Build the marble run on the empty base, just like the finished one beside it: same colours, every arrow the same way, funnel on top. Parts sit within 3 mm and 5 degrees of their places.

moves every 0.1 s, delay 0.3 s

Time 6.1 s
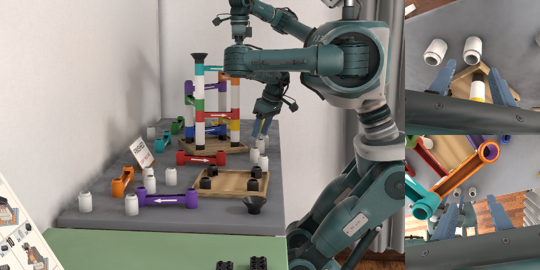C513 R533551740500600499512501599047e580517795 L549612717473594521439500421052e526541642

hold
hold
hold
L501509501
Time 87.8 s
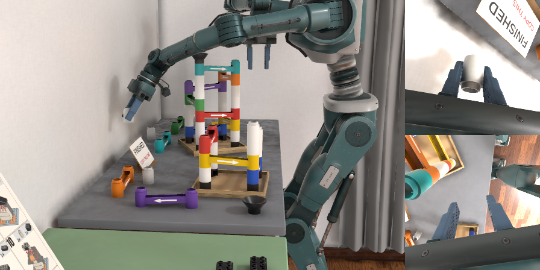C513 R548554711501600500599499514045e533497785 L437591688450584479537499407031e521520654

R498489543500502500500 L527492463500483500500
R497494552500502500500 L532491456500478500500
R496498556500502500500 L535490453500475499500
R493503555500502499500 L536489452500473499500
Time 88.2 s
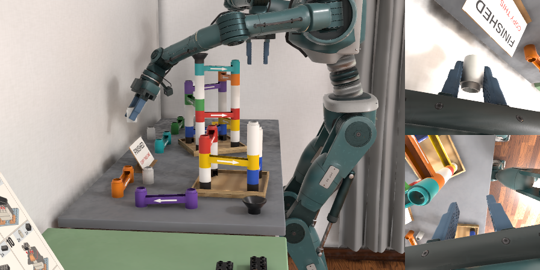C513 R548550717501600500599499513045e533495792 L442589681452584474546499411031e522518647

R488509554501503499500 L536489452500473500500
R482515551501503500500 L536490452500473500500
R476520546501502500500 L536489452500473499500
R471525540501502500500 L536489453500473499500
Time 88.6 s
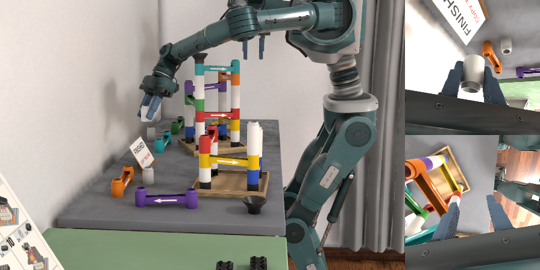C513 R546549741501600499599500510045e539496816 L456585661463584460574500432031e529515633

R467529535500503500500 L537490453499473499500
R465532531500503500500 L537490454499473499500
R463533529500503500500 L537489454500473500500
R463533527500503501500 L536490455500474500500
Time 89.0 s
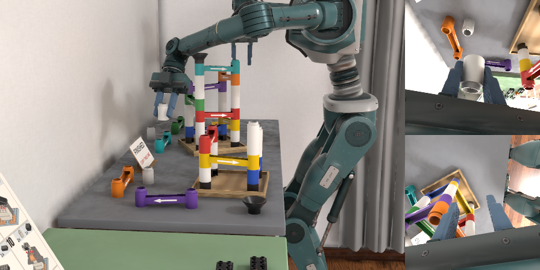C513 R536557761501600499600499506045e549504835 L471580640481584449594500466031e537512621

R463533526501503501500e503511503 L536491456500474499500
R463533526500503501500 L533495460500477499500
R463533526500502501500 L529500465500480500500
R463533527500502501500 L521506475500486500500
